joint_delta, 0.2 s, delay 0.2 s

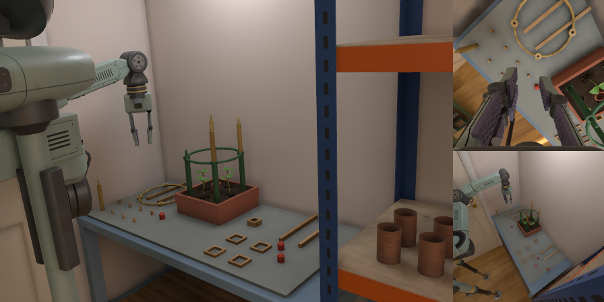R joints -66 112 79 81 69 103 120, 731 203 245, 0 0 -100, 65 -76 0, 30. Torso joints 617. Base. Camera -314 -734 543, 83 50 -25, 50 -87 -7

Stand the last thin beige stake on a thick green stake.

R384443503573542476627500 B500500500
